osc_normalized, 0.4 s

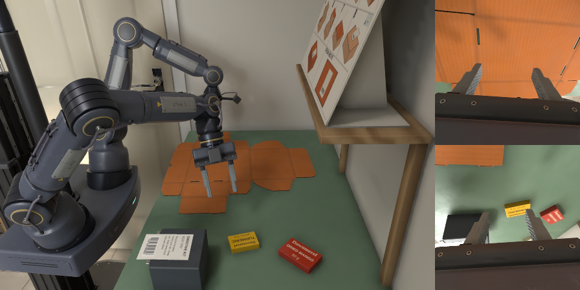R 513 -75 103, 21 -42 -88, 96 27 10, 57. L 420 280 83, -9 -17 -98, 11 -98 16, 80. Base. Camera 647 -762 603, -17 87 -46, 99 16 -7

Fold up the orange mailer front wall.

[-0.393, 0.604, -0.163, 0.504, -0.023, -0.110, 1.00, 0.006, 0.012, -0.243, 0.000, 0.000, 0.000, -0.45, 0.000, 0.000, 0.000]
